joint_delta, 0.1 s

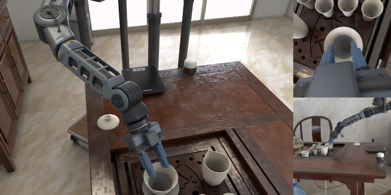R joints -26 73 -98 56 -112 38 -161, 747 668 61, 18 58 -80, 95 -30 0, 40. Torso joints 346. Camera 1132 871 655, -67 -42 -62, -53 85 0

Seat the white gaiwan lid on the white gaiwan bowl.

R573521498613518536493500 T499
